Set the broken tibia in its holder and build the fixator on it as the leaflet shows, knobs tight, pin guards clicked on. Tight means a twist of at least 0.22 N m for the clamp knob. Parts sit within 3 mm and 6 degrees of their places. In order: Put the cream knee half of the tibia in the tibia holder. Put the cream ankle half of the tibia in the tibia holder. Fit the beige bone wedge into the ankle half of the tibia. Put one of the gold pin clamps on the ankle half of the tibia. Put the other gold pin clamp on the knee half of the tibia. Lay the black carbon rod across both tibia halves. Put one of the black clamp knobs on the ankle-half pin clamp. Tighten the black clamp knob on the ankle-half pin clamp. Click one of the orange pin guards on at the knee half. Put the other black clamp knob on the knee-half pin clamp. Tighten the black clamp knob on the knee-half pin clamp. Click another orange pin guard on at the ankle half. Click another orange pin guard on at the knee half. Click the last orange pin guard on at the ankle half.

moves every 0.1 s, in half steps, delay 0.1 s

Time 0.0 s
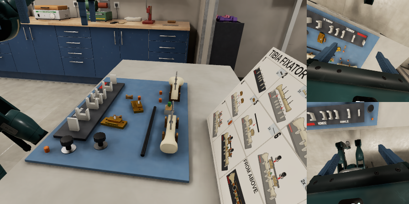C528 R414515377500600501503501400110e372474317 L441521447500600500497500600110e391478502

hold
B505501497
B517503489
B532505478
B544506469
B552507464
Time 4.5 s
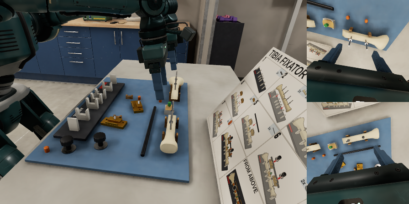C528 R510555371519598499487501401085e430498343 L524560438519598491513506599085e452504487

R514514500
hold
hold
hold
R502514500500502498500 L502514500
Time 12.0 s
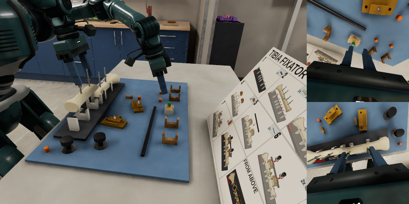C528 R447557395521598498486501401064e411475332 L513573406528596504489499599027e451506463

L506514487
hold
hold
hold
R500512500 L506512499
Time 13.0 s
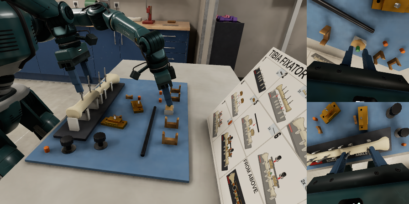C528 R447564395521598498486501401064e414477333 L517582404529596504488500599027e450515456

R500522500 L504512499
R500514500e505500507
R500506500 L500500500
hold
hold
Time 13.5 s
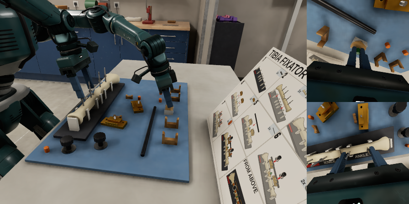C528 R447568395521598498486501401064e416478334 L518584404530595504488500599010e450518454

hold
hold
hold
hold
L498502500
hold
hold
hold
R500502500500500500515
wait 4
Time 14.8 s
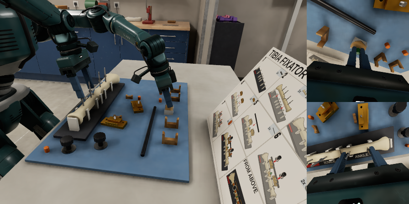C528 R447568395521598498486501401064e416478334 L518585404530595504488500599010e450518455

hold
hold
hold
R498490500
R494474501
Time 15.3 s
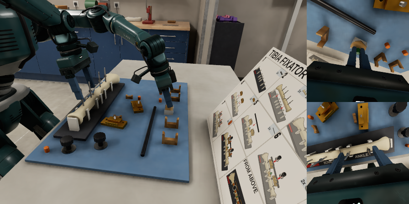C528 R447568395520598498486501401079e416479334 L518585404530595504488500599010e450518455

R495458495500506500500
R498444482502514500500
R503454461506530501500 L498492500
R508482438510550503500e459500451 L496478501
R513504421514564502473e458508447 L486460502
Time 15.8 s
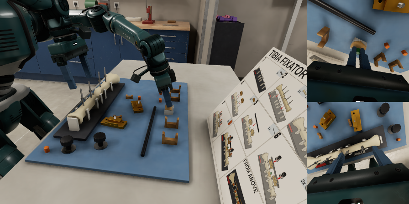C528 R446557390520598498469504405079e409475328 L517583404529596504488500599010e450517455

R515512417514568502500e465528438 L464446505
R513512415513570504500e471546433 L437446509
R514514415511570505500e471556433 L409460513e497422563
R515514419510570503500e472558441 L391472515e488426558
R514514427510570503500e471550453 L383480516
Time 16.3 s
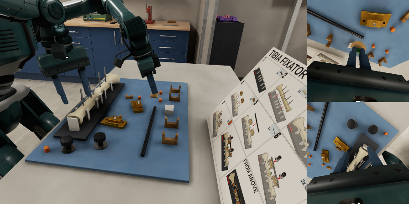C528 R450560367515599499418512445052e399484311 L501571406530595503488500599010e451501467

R518512437508570503500 L381484516
R519514449508570503500e489528481 L381486516
R521514463508570503500e498528486 L381486516500498502500
R522514473508570503500 L383488514
R522512487506568503500 L393492513
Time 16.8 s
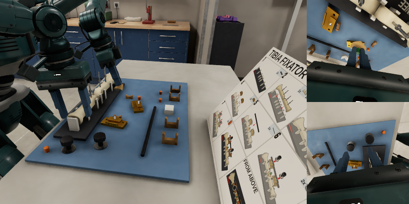C528 R455564352511599500401511510052e395495303 L469567410530595503488500599010e446486477

R524512499506570503500 L409500513
R528514510506570503500 L433508509e489480491
R529514522506570503500 L458516504e494490487
R529514534506570503500 L480516501500500500500e499500490
R531514546505570503500
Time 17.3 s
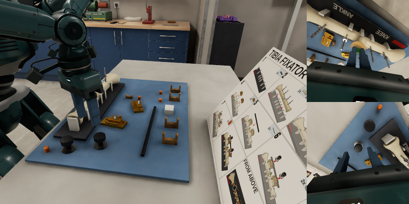C528 R463568354507600500428505570052e402495307 L450568413529596504487500599010e442480477

R534514554505570503500e552486551
R535512560505572503500
R533512562503572504500
R533514564503570504500
R530514558502564502500
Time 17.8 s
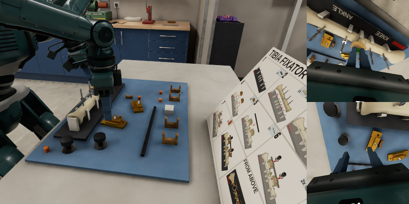C528 R472571370502600500488500599052e416493322 L450569413530595504488500599010e443480476

R525518551502556502500
R519520538502542502500
R513522522500528502500
R508518511500514500500
hold
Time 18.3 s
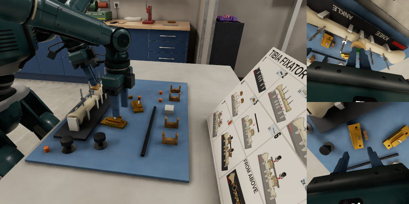C528 R478577381500600501529499596052e425495333 L450569413530595504488500599010e443480476

hold
R498500500500500500500
hold
hold
R500514500 L500512502
R500530498 L500524502
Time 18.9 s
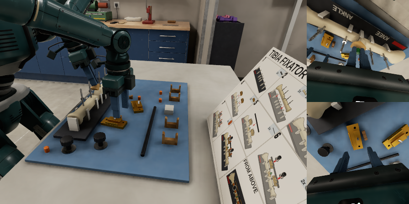C528 R478577381500600501530499596052e425495334 L450569413530595503488500599010e443480476

R500544498 L500528500
R500548500 L500526500
R500540500e508526499 L500520500
R500528500e505526495 L500512500
R500514500 L500506500
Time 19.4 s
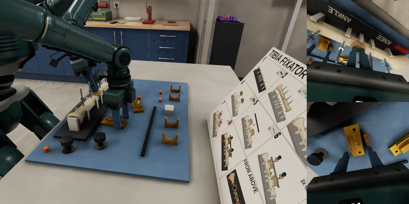C528 R478588381500600501530499596052e428501334 L450576413530595504488500599010e444483474

hold
hold
R500500500500500500470
hold
hold
hold
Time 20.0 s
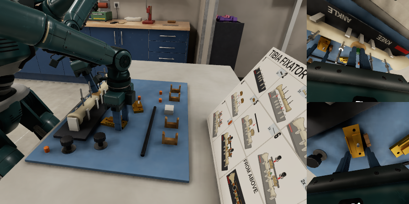C528 R478590381500600501530499596039e428503334 L450576413530595503488500599010e444484474

hold
hold
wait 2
L500502500500500500512
hold
hold
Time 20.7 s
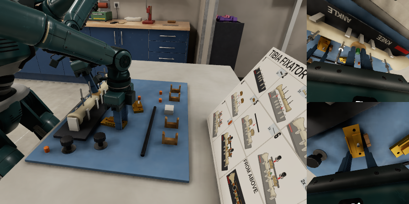C528 R477590381500600501530499596035e428503334 L450576413530595503488500599020e444484474

hold
L498492500
L494476499
L494454499
L498434498
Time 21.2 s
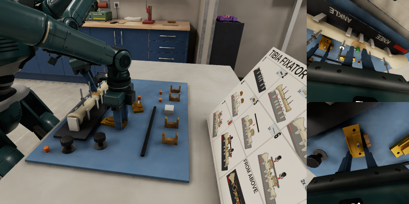C528 R478590381500600501530499596035e428503334 L449572413530595504488500599022e444483475

R500492500 L505420505500502502540
R500476500 L517414518501504506540
R496452503500494500500 L535426536501506510540e487486564
R491430507500484500500 L556448557502510514540e495504577
R484420514500470500500 L570468571502514518540
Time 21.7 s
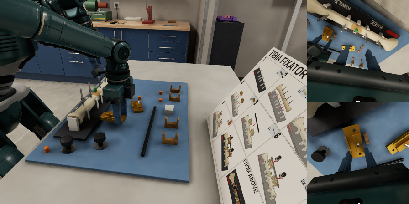C528 R477582381501600501526499597035e427500333 L454552418525597503492499600050e440476487

R473424522500452502500 L578484580501516520540
R465436525500438502500 L582490582500518518533
R462448530500432500500 L580492580500518518500
R460456530500432500500 L573498573500516518500e503530536
R460458530500434502500 L561508562500514514500e505526522
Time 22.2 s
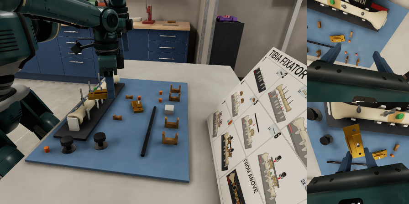C528 R468564388501600501474499597035e422492331 L476548440507600500507499600095e441486507

R462456530500434502500 L545516544499510510500e506522513
R460456530500432500500 L526522525
R460456530500432500500 L511518509500502502500
R462458530500432500500 L502508502
R464464529500434502500
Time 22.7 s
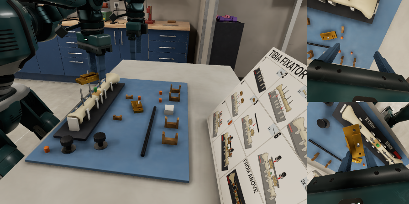C528 R457552396500600501421500561035e420488331 L485552448499600500514500599097e442492510

R463474527500438502500 L500500500
R469500524500446500500e503500508
R476534517500460500500
R485548510500476500500
R495542505500490500500
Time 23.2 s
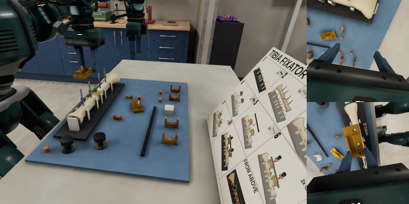C528 R449553402500600501401500517035e421488333 L484552448500600500514500599097e442492510

R498526502
R500510502500500500500
hold
hold
hold
R500510498
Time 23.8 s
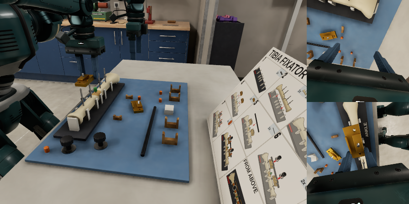C528 R449558403500600501401500514035e423491333 L485552448500600500514500599097e442492510

R499522496
R500528498
R500530500
R500530500
R500528500
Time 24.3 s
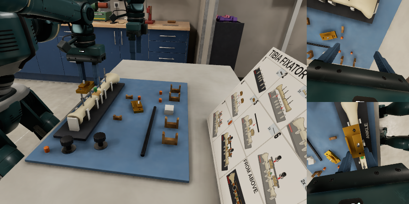C528 R449564402500600501401500514035e424494333 L485552448500600500514500599097e442492510

R500522500
R500516500
hold
hold
R500500500
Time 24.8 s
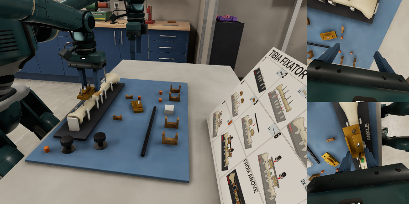C528 R449569402500600501401500514035e425496333 L485552448500600500514500599097e442492510

hold
R500502500500500500512
hold
R500500500
hold
R500496500
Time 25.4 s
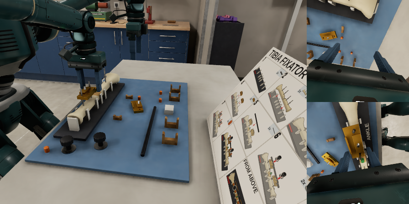C528 R449569402500600501401500514047e425496333 L485552448500600500514500599097e442492510

R500484500
R499468496e489480495 L500500498
R490456473e474474475 L500500488500496500500
R481448448500500500481 L502502473500492500500
R473446423 L504518453500486500500
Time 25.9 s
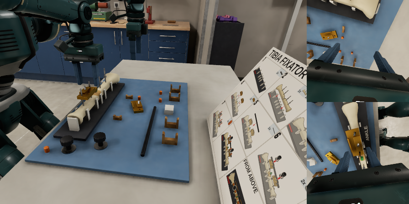C528 R447561398500600501401500514047e422493331 L485552447500600500512500599097e443492510

R467450410 L503536437500482500500
R468458414 L505552423500478500500
R474468427 L508560414500474498500
R483486448 L508564412500472498500e524522414
R488500469 L506562414500474500500
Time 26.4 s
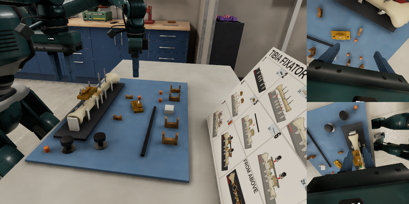C528 R440550377501600501401500514028e405492311 L486564427500600500491500600097e449496494

R494504485 L506556426500478500500
L504550443500482498500
L503538463498490498500
L501528480498494498500
L503514492
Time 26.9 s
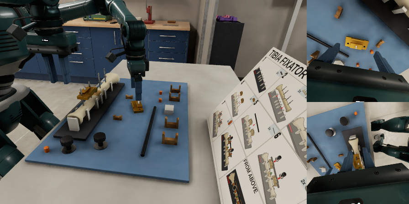C528 R438550374500600501401500514028e402493308 L487578411500600500475500597097e452503476

L500504498500500500500
hold
hold
L500514502
L500530502
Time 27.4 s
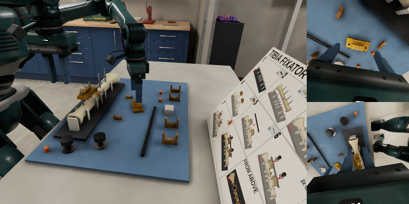C528 R438550374500600501401500514028e402493308 L487579411500600500474500597097e453504475

L500544502
L500548500
L500540500
L500528500
L502514500
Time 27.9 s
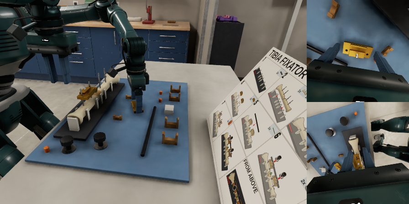C528 R438550374500600501401500514028e402493308 L487590411500600500475500597097e454510474

hold
L500500500
L498500500500500500470
hold
hold
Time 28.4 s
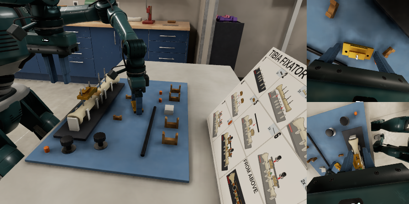C528 R438550374500600501401500514028e402493308 L487591411500600500475500597090e454511474

hold
hold
hold
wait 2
L500484502500498500500
L496466503500492500500
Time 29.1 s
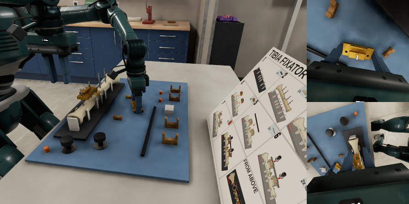C528 R438550374500600501401500514028e402493308 L487591411500600500474500597079e454511474

L489452506500474500500e493458509
L481448509500458500500e492452513
L476454513502444500500
L472464516500436500500
L472468518500432500500
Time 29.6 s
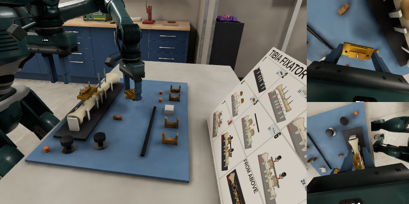C528 R438550374500600501401500514028e402493308 L483579413500600501442500581079e452501477

L470468518500432502500
L470470518500432500500
L470470516500432500500e482456515
L470470516500430500500
L470470516500430500500
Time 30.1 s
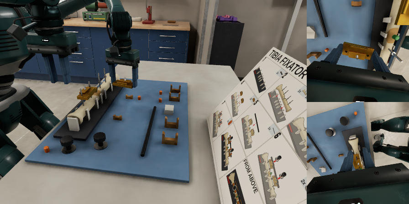C528 R438550374500600501401500514028e402493308 L475570418500600500404500529079e448491483

L470470518500432500500
L472470518500432500500
L470470516500430502500e473458510
R502500500 L470470516500430502500
R516498500 L470470516500432500500
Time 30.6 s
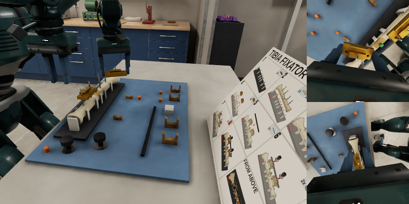C528 R438550374500600501401500514028e402493308 L466562423500600500407500464079e442479488

R533500502 L470470518500432500500
R557514504e530500524 L472470518502432500500
R579530505e543508532 L472470516502432500500
R600544506e554518541 L472474516500432500500e472474516
R610554507 L472480516500436500500e476480519
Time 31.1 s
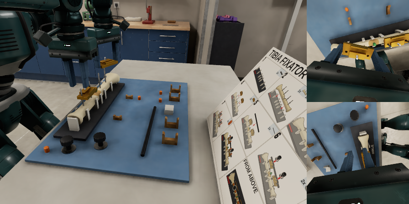C528 R453554375500600501401500514028e408494313 L458554428500600501448501415079e433469490

R614556508500498500500 L476500515500444500500e485488510
R614556506 L481522511500454500500e501504508
R614556508 L489532508500474500500e511512505
R612556509 L496530503500490500500
R598552507 L498518500
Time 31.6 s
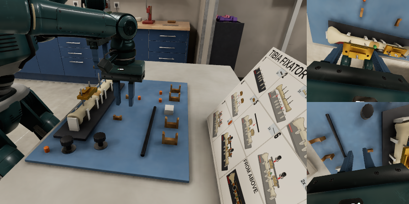C528 R484569377499600501401499513028e425503329 L453557431500600500486500401079e431467494

R579548505
R553538505
R531528502
R514514500
hold
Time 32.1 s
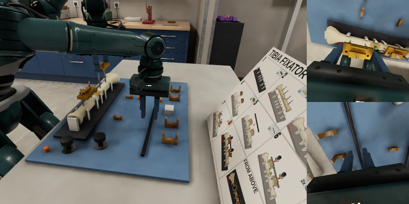C528 R500580378499600501401499513028e434514344 L453559431500600500486500401079e431468493

hold
hold
L502510500500500498500
L504522499499500496500e512514500
L502528500e521522503
L500530500500500498500e518520500
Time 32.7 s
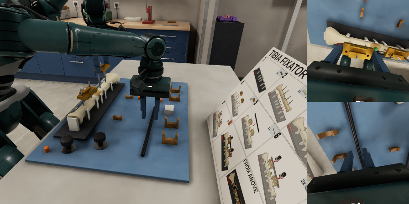C528 R500580378500600501401500513028e434514344 L454561431502600500486501401079e433469493

L500530500
L500528500
L500522500
L500516500e512514500
L500508500e509512505
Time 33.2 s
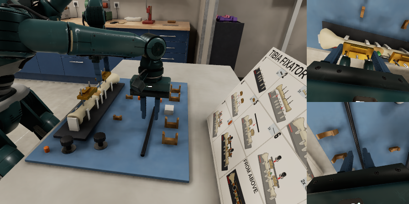C528 R500580378500600501401500513028e434514344 L454569431503600500486501401079e436473492

hold
hold
hold
L500502500502500500513
hold
hold
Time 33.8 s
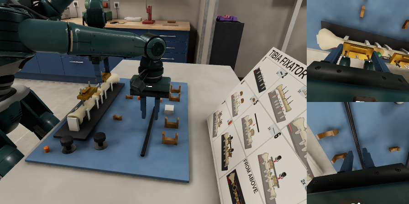C528 R500580378500600501401500513028e434514344 L454570431503600500486501401083e437474492

hold
R500494500 L500490500
R500486502500500498500 L500474500
R500490502 L504452501498504500500
R500508500 L511430505500508500500
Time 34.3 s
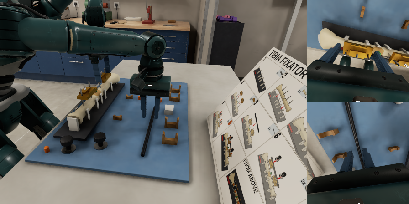C528 R501579378500600501401500513028e434513344 L454568431503600501486501401092e437473493

R500516500 L536430511500522500460
R500510500 L573446520500542502460
L601466530503558504460
L616478534502568502460
L618484536500570502460e530542500
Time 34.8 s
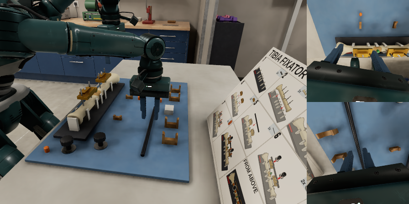C528 R500580378501600501401501513028e434514344 L468552435502600500457501409074e437476501

L618486536500570502461
L610490533500566500500
L595498529500558500500
L571508520502542498500
L542518510502526498500
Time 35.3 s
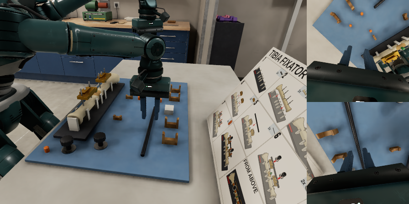C528 R501580378501600501401501513028e434514344 L498549444499600500413499451029e445488497

L521516503500514498500
L508508501
hold
hold
hold
